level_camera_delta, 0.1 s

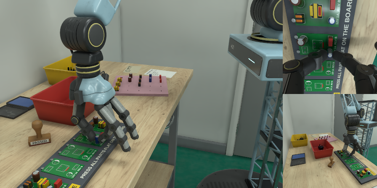R -126 385 624, 5 100 -2, 94 -5 -33, 7, tips 0 -16 175, 30 101 173, 0 14 178, -30 101 174. Camera 431, 0 39 92, 100 0 0

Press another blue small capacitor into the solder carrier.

R500505500500500500493t500521490i500499501m500467483r500500500
